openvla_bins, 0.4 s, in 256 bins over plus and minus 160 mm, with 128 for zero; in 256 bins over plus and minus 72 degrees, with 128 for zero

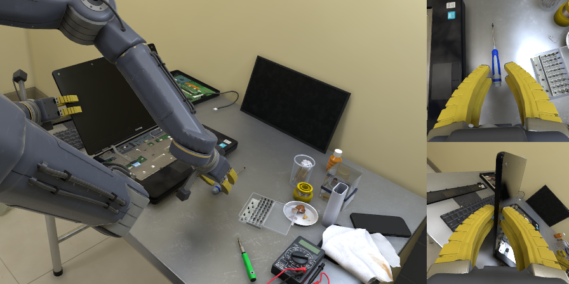R -378 -96 1060, 32 -21 92, 91 -21 -36, 10. L 22 105 1046, 27 42 86, 81 38 -44, 29. Camera 1428, 11 -84 -54

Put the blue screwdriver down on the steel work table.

124 134 105 128 128 128 106 126 85 101 126 127 130 64
